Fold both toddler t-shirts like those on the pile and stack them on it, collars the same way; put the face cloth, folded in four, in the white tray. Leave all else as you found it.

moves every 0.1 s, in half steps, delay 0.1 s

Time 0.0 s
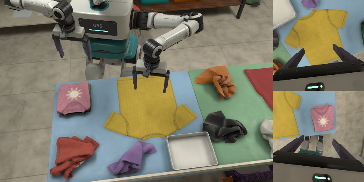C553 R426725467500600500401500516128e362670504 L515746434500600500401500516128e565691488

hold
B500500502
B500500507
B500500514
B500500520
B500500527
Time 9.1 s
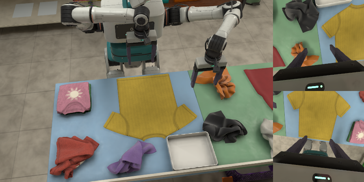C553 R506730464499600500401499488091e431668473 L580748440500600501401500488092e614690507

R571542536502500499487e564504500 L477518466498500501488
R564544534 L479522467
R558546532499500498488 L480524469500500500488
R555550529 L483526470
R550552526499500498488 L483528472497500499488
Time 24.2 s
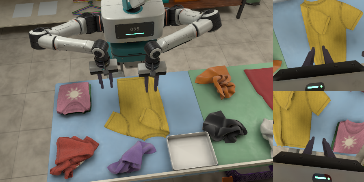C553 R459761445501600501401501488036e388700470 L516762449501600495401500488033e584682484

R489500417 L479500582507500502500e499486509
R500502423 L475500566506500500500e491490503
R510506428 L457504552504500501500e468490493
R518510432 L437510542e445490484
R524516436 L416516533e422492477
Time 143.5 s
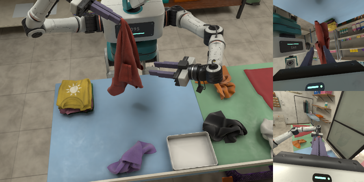C553 R485653443587533463461500408002e382690482 L515709435416534543454500411041e589702477

L473514518500500500500e514496510
L480512514
L490506508
hold
hold
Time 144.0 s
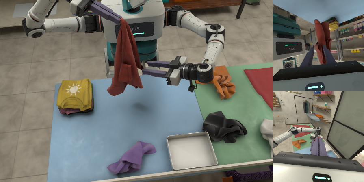C553 R485653443587533463461500408002e382690482 L509712438417534543454500411041e591702479

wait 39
L498502501
L491504503
L484506508
L475508513
L468510516
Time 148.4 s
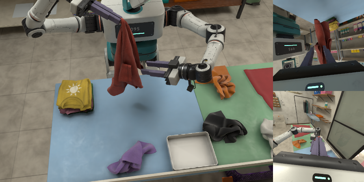C553 R485653443587533463461500408002e382690482 L507713439417534543454500411041e591702479

L471510515
L480506509
L491502505
L496502501
hold
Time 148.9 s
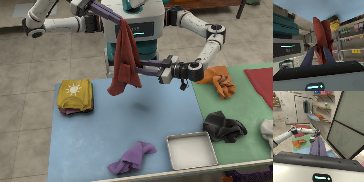C553 R485653443587533463461500408002e382690482 L501715442417534543454500411041e592702479

L500500500
hold
L500500500500500500460
L500500500500500500460
L500500500500500500460
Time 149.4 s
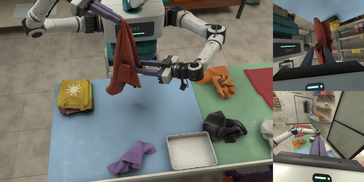C553 R485653443587533463461500408002e382690482 L501715442417534543454500411041e592702479

L500500500500500500466
hold
hold
hold
hold
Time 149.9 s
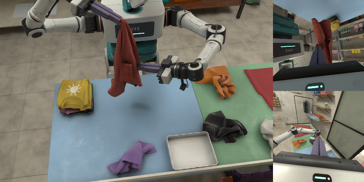C553 R485653443587533463461500408002e382690482 L501715442416534543454500411002e592702479

hold
hold
hold
hold
hold
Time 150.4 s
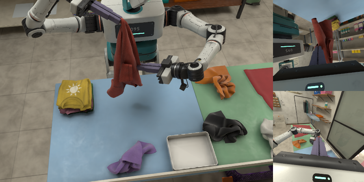C553 R485653443587533463461500408002e382690482 L501715442416534543454500411002e592702479

hold
hold
hold
hold
hold
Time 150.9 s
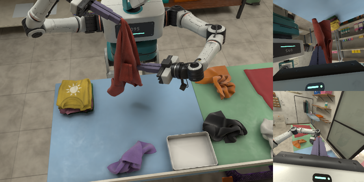C553 R485653443587533463461500408002e382690482 L501715442416534543454500411002e592702479

hold
hold
hold
hold
hold
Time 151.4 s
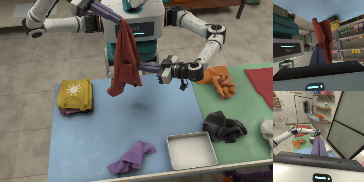C553 R485653443587533463461500408002e382690482 L501715442416534543454500411002e592702479

hold
hold
hold
hold
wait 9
R499502498500504500500 L508498499497496497500
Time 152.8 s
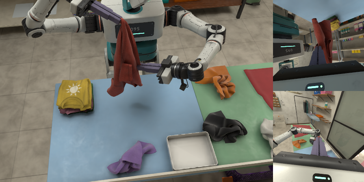C553 R485653443587533463461500408002e382690482 L501715442416534543454500411002e592702479

R500502494500508500500 L518496498494492494500
R498502490501512502500 L530494495488486491500
R498504488501514502500 L538492493486482490500
R499506485503518501500 L543490491484480487500e540468545
R496508482503520501500 L547486489484478485500e537464550
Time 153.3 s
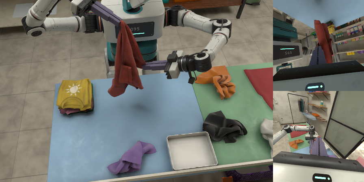C553 R484654441582534455452501412002e381688483 L508713441415544530465495406002e599699485

R496508484503520501500 L548482491481478483500
R498508484503520501500 L545482490481478483500
R498508482501520502500 L543482489482476485500
R496508482501522502500 L543478489482476485500
R496508482503522501500 L542474491484478485500
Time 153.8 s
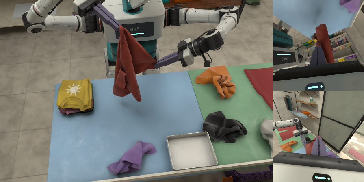C553 R483657436570537439434502425002e383684485 L522708438420560499486481403002e610690501

R498508484503520501500 L540472492483478483500
R498510482503520501500 L538470488481476483500
R496508482503520501500 L536466489482476485500
R496506484503520501500 L533464490482476485500e505470543
R496508482501522504500 L530464489482476485500
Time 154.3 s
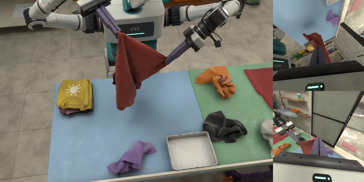C553 R483659431557539428421503439002e386680486 L532699435433568472504465406002e613683513

R498508482501522504500 L528462490482478485500
R498508484503520501500 L530462489482478485500
R496510484503520501500 L528460488481476483500
R496508482501520502500e519478506 L523458487481476483500
R496508482501520502500 L519456487482476485500
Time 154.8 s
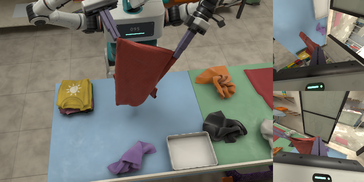C553 R482661427543542420411502454002e390675486 L539689432450570449516450415002e612678520

R496508482503520501500 L514456486482476485500
R498510482503522503500 L510456486482476485500e479474508
R498508484503522503500 L508456486482476485500e480478499
R498508484503520501500 L508454486482476485500e477478496
R496508482501520502500 L506452487481478483500e475476494
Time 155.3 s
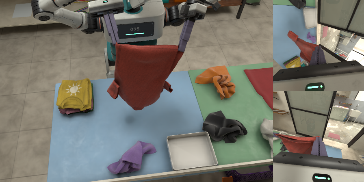C553 R481664422525545414404501472002e397669486 L542677429473565429525434430002e607670523

R496508484501518502500 L503456486482480485500e474480492
R497506486503516501500 L504460488485480488500e475482490
R498506488503514501500 L504468492488484491500e479488489
R500504494500510500500 L502478493491490493500e486492492
L501490496
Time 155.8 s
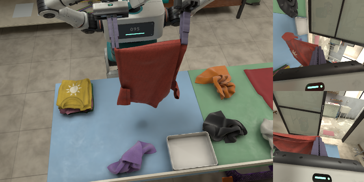C553 R480666418512546412401500487002e404666485 L543667426493557418528422444002e601665521

L500496500497498499500
L500500500
L500500500500500500500
R499500498
hold
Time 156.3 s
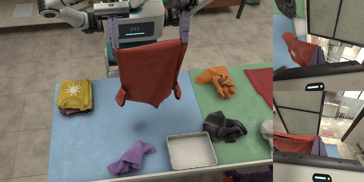C553 R481666418511546412401500488002e405665485 L543666425495555417528421446002e600664521

hold
hold
hold
hold
hold
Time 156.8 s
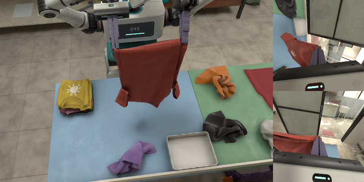C553 R480666418511546412401500488002e405665485 L543666425495555417528421446002e600664521

hold
hold
hold
hold
hold
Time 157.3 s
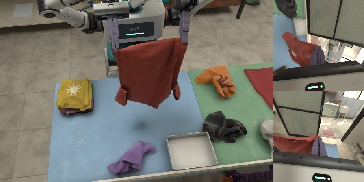C553 R480666418511546412401500488002e405665485 L543666425495555417528421446002e600664521

hold
hold
hold
hold
hold
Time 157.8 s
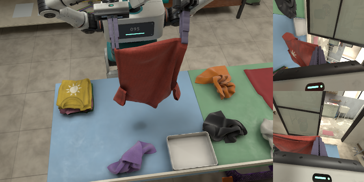C553 R480666418511546412401500488002e405665485 L543666425495555417528421446002e600664521

hold
hold
hold
hold
hold
hold
